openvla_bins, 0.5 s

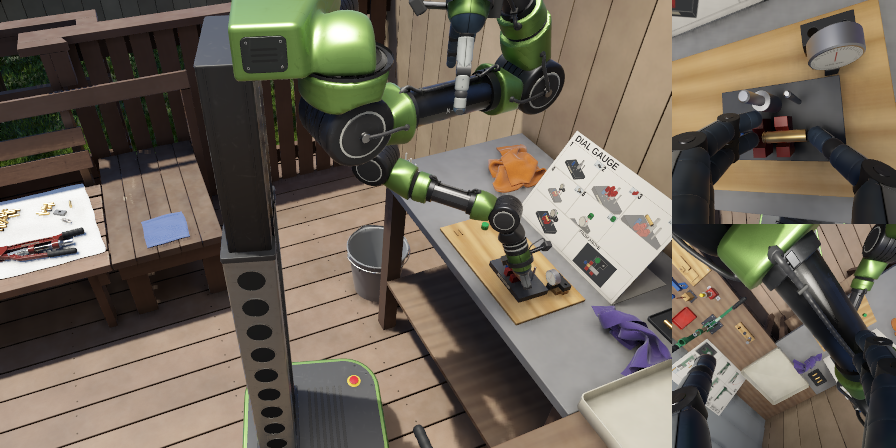R 192 -224 880, 3 75 66, 15 -66 74, 126, tips 0 -75 146, 12 74 147, -12 74 147. L 496 130 1516, 33 42 84, 17 85 -49, 44, tips 0 31 145, 12 -29 146, -12 -31 147. Base. Camera 2017, -1 -75 -66

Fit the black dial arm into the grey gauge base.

128 128 128 128 128 128 255 128 128 128 128 128 128 128 128 128 124 120 135 132 127 129 91 128 128 128 128 127 128 128 128 128 128 128 128
